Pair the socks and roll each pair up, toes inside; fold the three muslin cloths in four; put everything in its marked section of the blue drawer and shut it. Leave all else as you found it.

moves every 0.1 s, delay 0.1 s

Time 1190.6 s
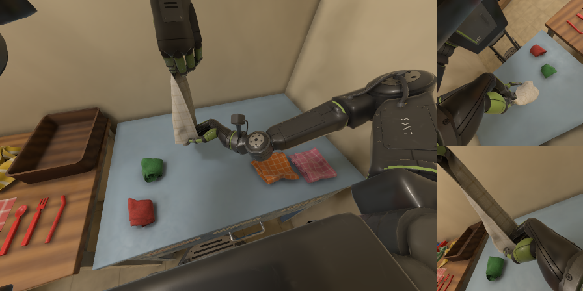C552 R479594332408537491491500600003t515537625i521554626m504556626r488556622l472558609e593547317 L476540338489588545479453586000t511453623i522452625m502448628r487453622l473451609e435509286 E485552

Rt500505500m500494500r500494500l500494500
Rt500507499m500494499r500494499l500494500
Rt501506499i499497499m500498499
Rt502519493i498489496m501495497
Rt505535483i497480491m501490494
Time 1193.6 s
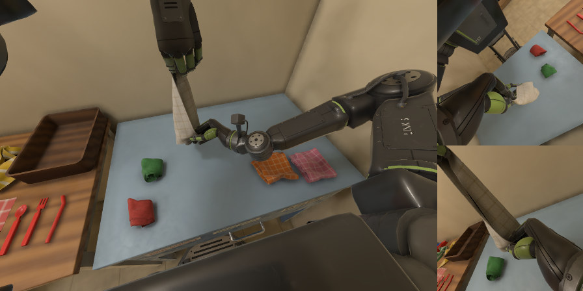C552 R479594333408537491491500600000t512545623i521549625m502551626r487547621l472549610e593547317 L476541338489588545479453586000t511453623i522452625m502448628r487453622l473451609e435509286 E485552

hold
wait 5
R500499499500499500500 L499499498500499500500
R501499500500498501500 L498499498500498500500
R503498501500497502500 L498499498500496500500
R504498502500495502500 L497500499500494500500
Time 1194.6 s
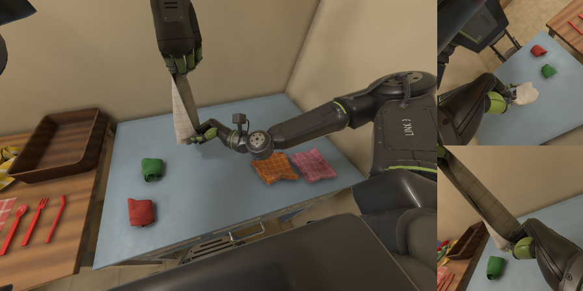C552 R480594333407536489489500599000t512545623i521549625m502550626r487547621l472549610e594547317 L476541338488588545477453585000t511453623i522452625m502448628r487453622l473451609e435509286 E485552

R506497503499493503500 L496500499500491500500
R507496504499491504500 L496500498500489500500
R508496504499490504500 L495500498500488499500
R509495504499489505500 L495501499500486499500
R508494503499489505500 L495501499500485500500
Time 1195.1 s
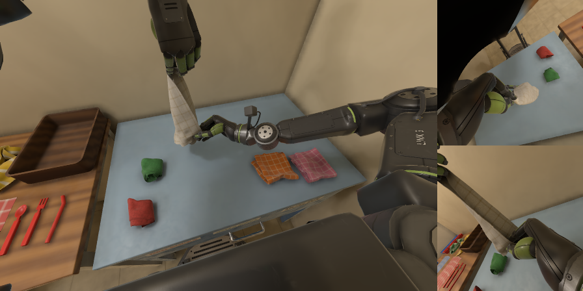C552 R484592335408529472471500596000t512545623i521549625m502550626r487547621l472549610e604555309 L474541338479589541458454578000t511453623i522452625m502448628r487453622l473451609e432509286 E485552

R510496505500491503500 L495501499499485500500e499498498
R510496505500494501500 L495501499499484499500
R510496505500495501500 L495501499500484499500
R508494504501496500500e504521489 L496501498500485500500
R507495503 L496501499500484500500
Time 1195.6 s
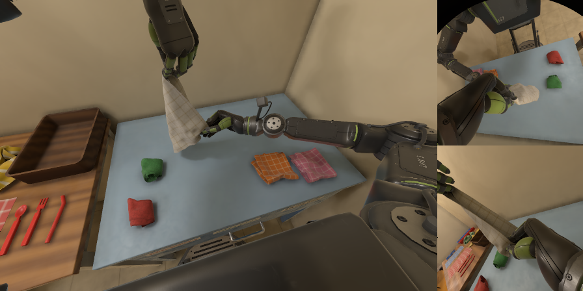C552 R490591337412527461460500592000t512546623i521549625m501551626r487547621l472549610e609569302 L471542338469589533439455565000t511453623i522451625m502448628r487453622l473451609e431509285 E485552

R506494502501499499500 L496501499500484500500
R506494502501499499500 L496502499500485500500
R506494502501499498500 L497502499500485499500
R506494502501499497500 L497501499500484499500
R505494502502499497500 L497501499500484500500e497497498
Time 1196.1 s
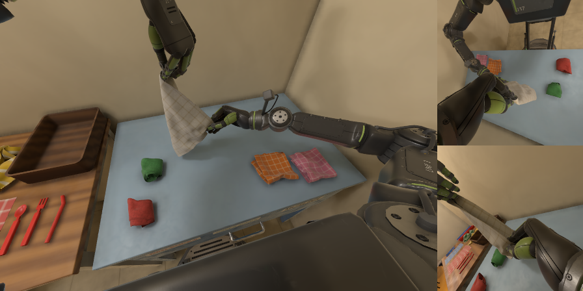C552 R494589339413530460458500591000t512546623i521549625m501551626r487547621l472549610e611570300 L470544338462590522422456545000t511453623i522451625m502448628r487453622l473451609e428509284 E485552

R505494502502499497500 L496502499500485500500
R505494502502499496500 L496502500501485499500
R505494502502500495500 L497502500500484499500
R505494502503500494500 L497502499500484500500
R505494501503500494500 L497502499500485500500e498497497
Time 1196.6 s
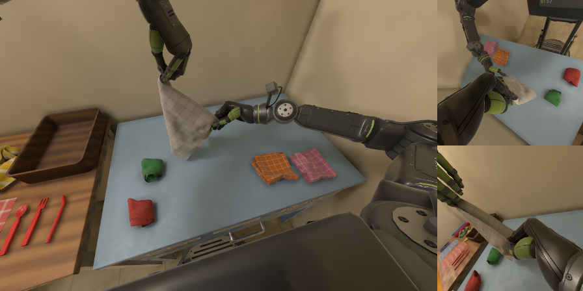C552 R497587341416538460457500590000t512546623i521549625m501551626r487547621l472549610e612566299 L468545338458590509412457520000t511452622i522451625m502448628r487453622l473451609e426509283 E485552

R505494501503500494500 L497502499500485499500
R505494501503500494500 L497501499501484499500
R504493502502500494500 L496502500501484500500
R504493502502500494500 L497502500500485500500
R505494502502500494500 L497502500499485499500
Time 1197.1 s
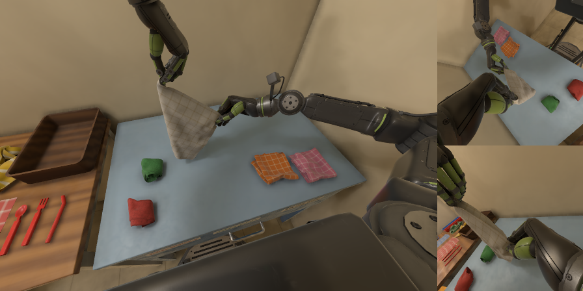C552 R500584343421548462457500590000t512546623i521549625m502551626r487547621l472549610e613560299 L467547338457590497410457493000t511452622i522451625m502448628r487453622l473451609e423507282 E485552

R505494501502500494500 L497502500500484499500e498497497
R504493502501500493500 L497503499500484499500
R504493502500500493500 L497502499500484499500
R504494502500500494500 L497502500499485499500
R503494501500500494500 L497503500499485499500
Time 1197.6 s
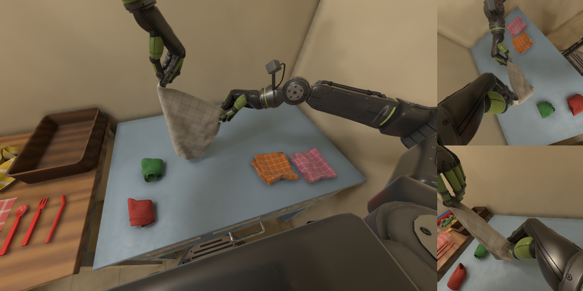C552 R504581345427558463458504591000t512546623i521549625m502550626r487547621l472549610e614556300 L466549338462591484415459468000t511452622i522451625m502448628r487453622l473451609e421506280 E485552

R503493501499500493500 L497503500499484499500
R504493502499500493500 L497502499499484499500e499497497
R504493502499500494500 L497502499499485499500
R504493501499500494500 L497503499499485499500
R503493501499501493500 L497503499499485499500
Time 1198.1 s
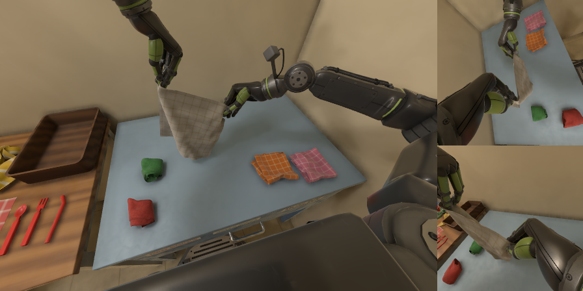C552 R506579346434565462459510590000t512546623i521549625m502550626r487547621l472549610e613553301 L465551338470591471427459445000t511452622i522451625m502448628r487453622l473451609e420505279 E485552

R503493502500501493500 L496503500500484499500
R503493502500500493500 L496503500500484498500e497496496
R503493501499500493500 L497503499500485498500
R503493501499500493500 L498503499500485498500
R504493502499500494500 L497504499500484498500
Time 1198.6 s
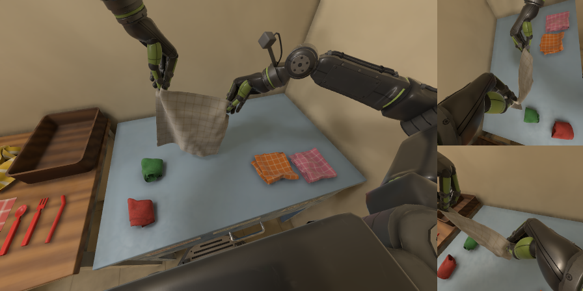C552 R509576348442572462461517591000t512546623i521549625m502550626r487547621l472549610e611550303 L465553338483591463445460427000t511451622i522451625m502448628r487453622l473451609e417504276 E485552

R503492502499500494500 L497504499499484499500
R503492502499500493500 L497503499499485499500
R503492502499501493500 L498503499500485498500e499495495
R503492502499501493500 L498504499501484498500
R502492501499500493500 L498504498500485498500
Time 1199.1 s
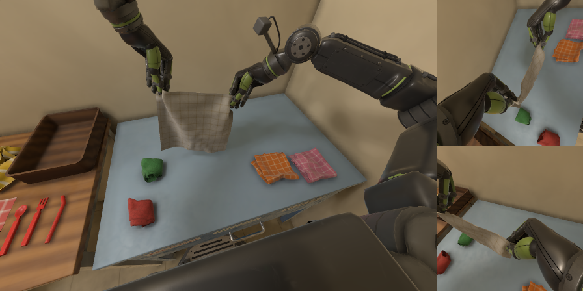C552 R511572349451578461465523591000t512546623i521549625m502550626r487547621l472549610e608547306 L464556338498591459467461414000t511451622i522451625m502448628r487453622l473451609e415502274 E485552

R502493501499500493500e492489506 L497504499500485498500t510465477
R502492502499500492500 L497504499500484498500
R502491502499500492500 L498505499501484498500e494502498
R502491502499501492500 L498505499501485499500
R502492502499501492500 L498505498501485498500
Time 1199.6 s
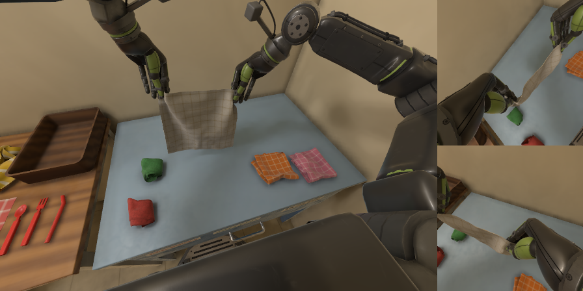C552 R513568351462583459468530590000t512546623i521549625m502550626r487547621l472549610e604541309 L464559339513591461492462408000t511451622i522451625m502448628r487453622l473451609e413501271 E485552

R503491502499500493500 L498504498501485498500
R503491501499500493500 L499504498501485498500
R501492501500500493500 L499504499500486499500
R501493501500500494500 L499504499500489499500
R501494501499500495500 L499503499501491499500e497502501
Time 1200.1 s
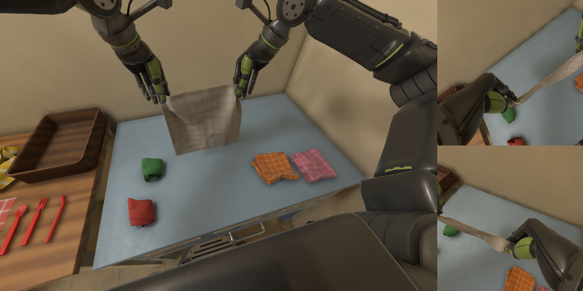C552 R515565352472586458473535590000t512546623i521549625m502550626r487547621l472549610e599537312 L464561339525591467516462409000t511450622i522451625m502448628r487453622l473451609e413499269 E485552

R501495500499501496500 L499502498501492499500
R500497499 L499501498500495499500
R499498499500500498500 L499500498500497500500
R500498499
hold
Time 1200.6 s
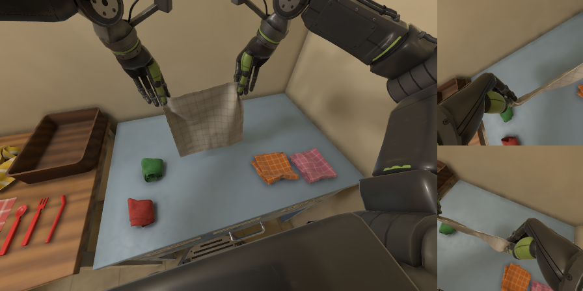C552 R516564353477587457475538589000t512546623i521549625m502550626r487547621l472549610e596535313 L464563339529591470525463411000t511450622i522451625m502448628r487453622l473451609e412499268 E485552

hold
hold
hold
hold
hold
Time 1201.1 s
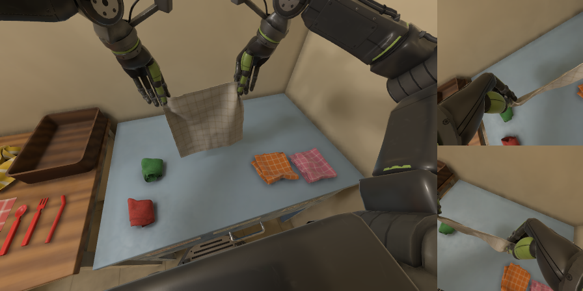C552 R516563353477587457475538589000t512546623i521549625m502550626r487547621l472549610e596535313 L464563339529591470525463411000t511450622i522451625m502448628r487453622l473451609e412499268 E485552

hold
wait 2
R498499501 L499499500
R498499503 L498499503
R497500506 L497500506
R496500509 L496500510
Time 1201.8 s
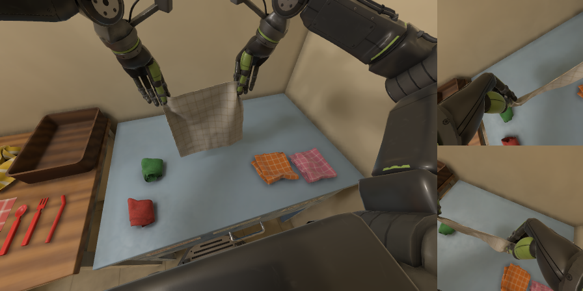C552 R516563354477587457475538589000t512546623i521549625m502550626r487547621l472549610e596535314 L464563340529591470525463411000t511450622i522451625m502448628r487453622l473451609e412499269 E485552

R494501513 L495501513
R494501517 L494501516
R493502520 L493502520
R492502522501500501500 L492503522
R492503523 L492503523501499499500
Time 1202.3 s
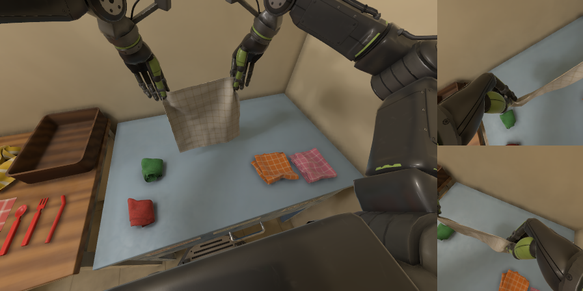C552 R513565364477587457475538589000t512546623i521549625m502550626r487547621l472549610e588535318 L461564349529591470525462411000t511450622i522451625m502448628r487453622l473451609e415505276 E485552

R492504524 L492504523
R492505522501500500500 L493505522502500500500
R493506520502500500500 L493507519
R495509515502501500500e489501505 L495509514e504517512
R496511509502501500500 L497512509502499501500e502515510
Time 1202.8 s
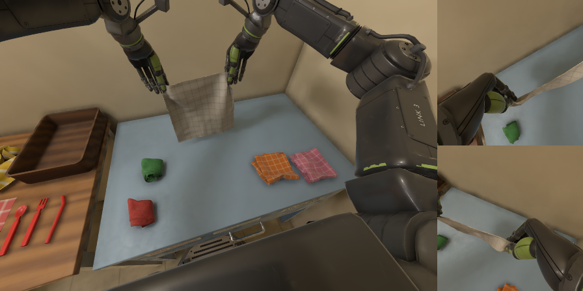C552 R510568375476588458475536590000t512546623i521549625m502550626r487547621l472549610e581537322 L458567361530591472525464410000t511450622i522451625m502448628r487453622l473451609e418512282 E485552

R498512503 L498514503e498513506
R500515497501500500500 L500515497501500500500e493513504
R502516491 L501516491
R503517486 L503517486
R504517482 L504517482
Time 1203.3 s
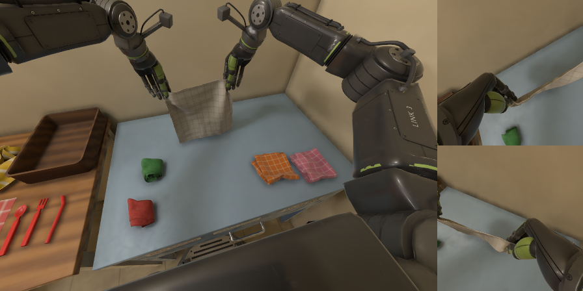C553 R509576377475588460475534591000t512546623i521549625m502550626r487547621l472549610e582539322 L457575362529592473525465410000t511450622i522451625m502448628r487453622l473451609e415518284 E485552

R505516479 L504516480
R505516478 L504516478
R505515478 L505516477
R505515478499500500500 L505515478e495496495
R506515478 L505514478499500500500e497496496
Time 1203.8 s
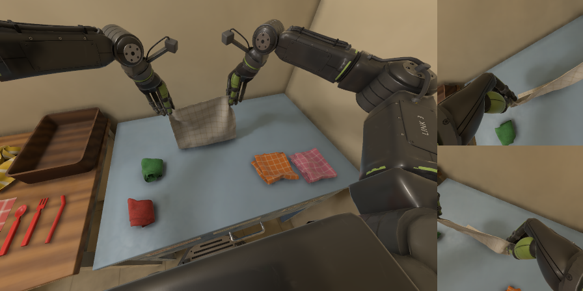C552 R512586367475588460475534591000t512546623i521549625m502550626r487547621l472549610e591544318 L460585352529592473525466410000t511450622i522451625m502448628r487453622l473451609e409517280 E485552

R506514478499500500500 L505515478e496498496
R505515477 L505515477498500499500e496500497
R505514477499500499500 L505514477
R505514477498500499500 L505514477
R505514477498500499500 L505515477499500500500
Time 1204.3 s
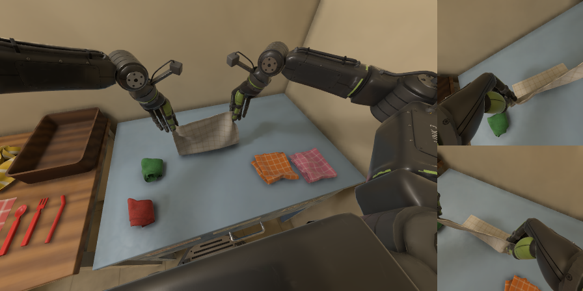C552 R515595354476588458475536590000t512546623i521549625m502550626r487547621l472549610e600548313 L464594339530591471525463410000t511450622i522451625m502448628r487453622l473451609e406515277 E485552

R506515478e510501492 L505515478498500500500
R506514478499500499500e510502492 L505515478e496505500
R505514478498500499500e509505492 L505514477499500499500e492509500
R505514477e509505492 L505514477498500499500e494508501
R505514477498500500500 L505514478
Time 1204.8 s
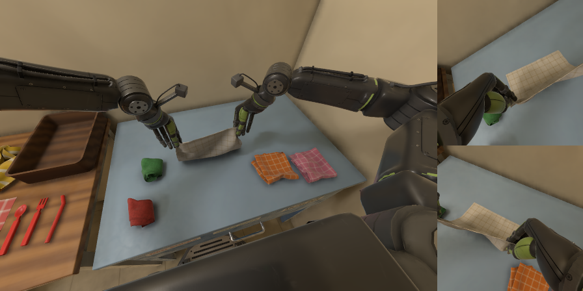C552 R519604342476587456476539589000t512546623i521549625m502550626r487547621l472549610e606550308 L467603328531590469524461411000t511450622i522451625m502448628r487453622l473451609e404517277 E485552

R506514477 L506515477498500500500
R506513477498500499500i496474486 L506514476e496508502
R505513477 L506513477499499499500e493513502
R505512478498500499500 L505512478499499499500e495511502
R504511480 L504511480498500499500
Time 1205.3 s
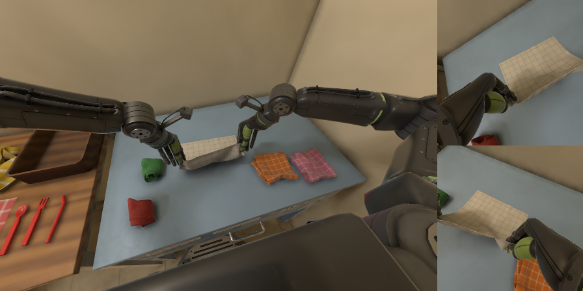C552 R522612330477585453476541588000t512546623i522549625m502550626r487547621l472549610e611553303 L470611316531589467525458412000t511450622i522451625m502448628r487453622l473451609e402521278 E485552

R504509482 L504509482
R503507485499500500500 L503507485499500500500
R503505488 L502505487
R502503492499500499500 L501503491499500500500
R500501494 L501502494
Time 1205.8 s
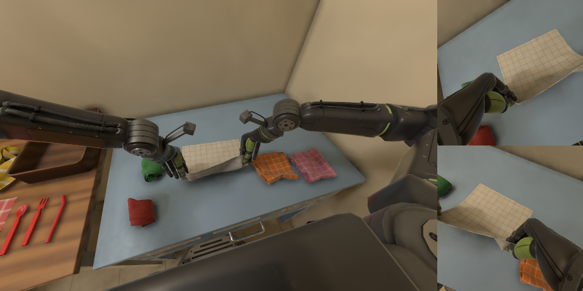C552 R524616323477585452476543587000t512546623i522549625m502550626r487547621l472549610e613554300 L472615308532588465524457413000t511450622i522451625m502448628r487453622l473451609e402523279 E485552

hold
hold
R500499499
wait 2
L499499499
hold
R499498500 L499499500
R499498501 L499498502
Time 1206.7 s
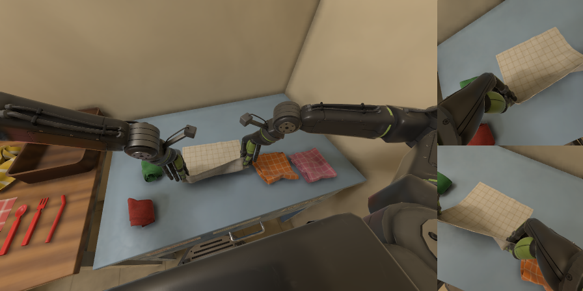C552 R524617322478584451476544587000t512546623i522549625m502550626r487547621l472549610e613554300 L473616307532588464524456413000t511450622i522451625m502448628r487453622l473451609e402523279 E485552

R499496503 L498496504
R499495504500500499500 L498495507500501500500
R499494505499501498500 L497495509500502500500
R499494507 L497495511499502501500
R499493510500501498500 L496494514499501501500
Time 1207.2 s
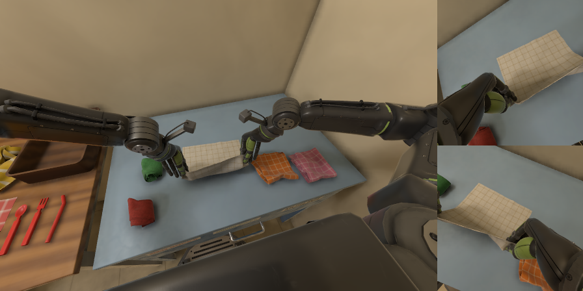C552 R524615324479584451477545587000t512546623i522549625m502550626r487547621l472549610e612554302 L472615311531588463523456413000t511450622i522451625m502448628r487453622l473451609e402523279 E485552

R499493512500501498500 L496493517499502501500e504499502
R498494513499501498500 L495494519499502500500e504500503
R498495514499501497500 L495495520499502500500
R497496516 L495496520499502501500
R497499517500501498500 L495499520499503501500
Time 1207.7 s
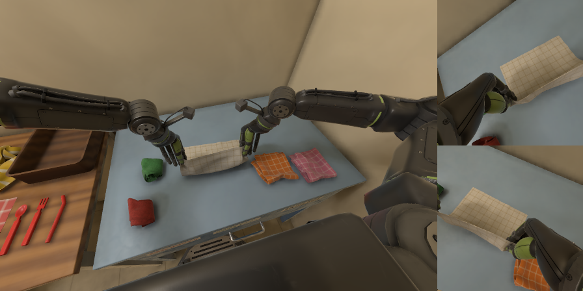C552 R524613331481585450480546586000t512546623i522549625m502550626r487547621l472549610e609553305 L470612320529587460520454413000t511450622i522451625m502448628r487453622l473451609e403523280 E485552

R497501517499501498500 L496501520499503501500
R497503517499501498500 L496503520499502501500
R497504517499500498500 L496505520499501501500
R497506516499500498500e487498511 L496506519499501501500
R496508516500500498500 L496508518499501501500
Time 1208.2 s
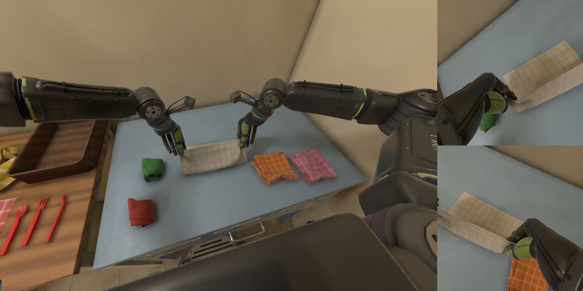C552 R523614342483584449483549585000t512546623i522549625m502550626r487547621l472549610e602553311 L467614333525587456517452414000t511450622i522451625m502448628r487453622l473451609e407530285 E485552

R496509516500500498500 L495510517499501501500
R497511515 L496511517e511513510
R497512514500500499500 L496512516500501500500e511512509
R497513513 L496513514
R497513511500500499500 L497513513500500501500
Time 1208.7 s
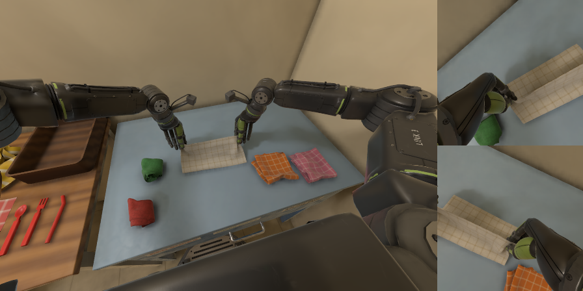C552 R521620351486584448484550585000t512546623i522549625m502550626r487547621l472549610e596555315 L465620343523586454516450415000t511450622i522451625m502448628r487453622l473451609e412537289 E485552

R497511509 L497511511
R498510508501500499500 L497510508e504515504
R498508506 L498508506e501516502
R498506504 L498507504e501516502
R499504502 L499504502e502511502
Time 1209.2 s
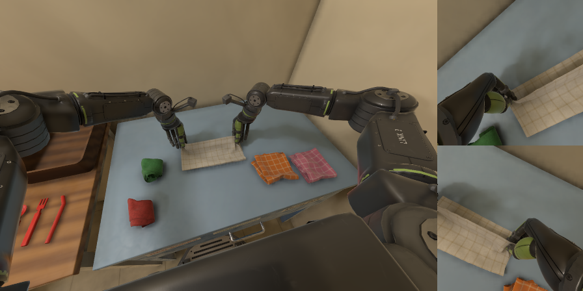C552 R520626355487584448484550585000t512546623i522549625m502550626r487547621l472549610e593557317 L464626348523586454516450415000t511450622i522451625m502448628r487453622l473451609e414544291 E485552

R499502501 L499501501e503504502
L499500500
L499500499
hold
hold
hold
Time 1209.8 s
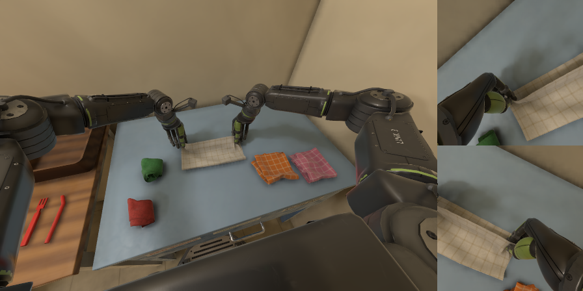C552 R520628356487585448484550585000t512546623i522549625m502550626r487547621l472549610e592558317 L464627349523586454516450415000t511450622i522451625m502448628r487453622l473451609e415546292 E485552

R500499498501500499500 L499500498501501500500
R500500498502500499500 L500501498502501501500
R499500498503500500500 L500501499503501501500
R500501498504499499500 L500501499504501501500
R500501498504499499500 L499501498504501502500
R499501499505500499500 L499502498504500502500
